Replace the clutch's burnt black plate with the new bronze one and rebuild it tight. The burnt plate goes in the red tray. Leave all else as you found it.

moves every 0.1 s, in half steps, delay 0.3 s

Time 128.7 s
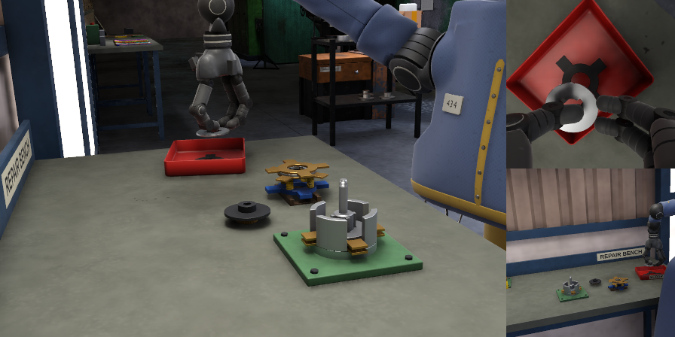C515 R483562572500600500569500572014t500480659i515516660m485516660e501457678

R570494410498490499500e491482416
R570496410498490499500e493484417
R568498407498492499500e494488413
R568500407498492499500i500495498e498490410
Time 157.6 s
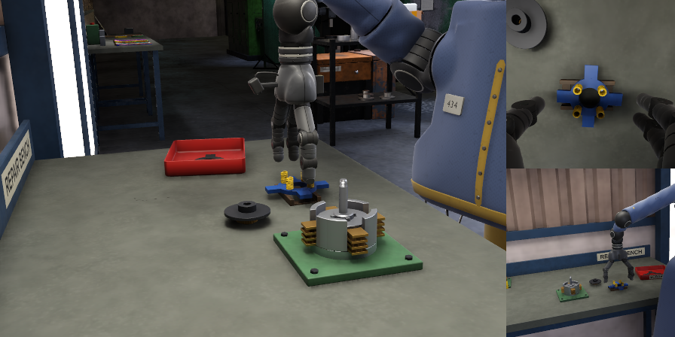C515 R519567513500600500480500598129t500423677i515575678m485574678e503444617

hold
R503498497
hold
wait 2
R503496499500512500500
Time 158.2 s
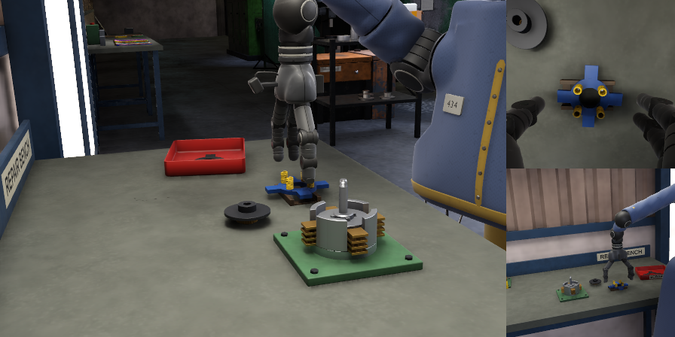C515 R519567513500600500480500598129t500423677i515575678m485574678e503444617

R503496499500528500500
R503498499500550500500
R503498499500568500500e487516501
R503500499500586500500
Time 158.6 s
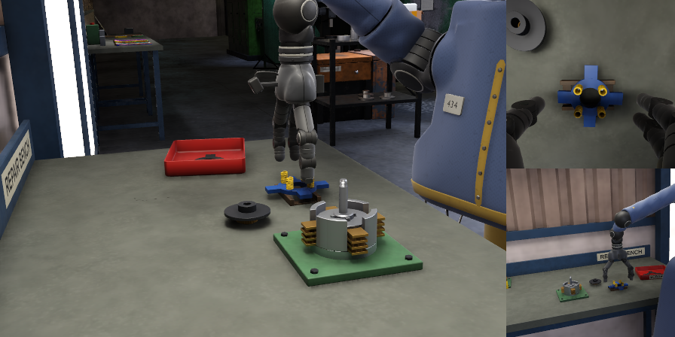C515 R519567513500600500486500599129t500423677i515575678m485574678e503444617

R504498500500596500500e482522501
R504498500498600499500
R503498499500602500500e482522501
R503500497500594500500
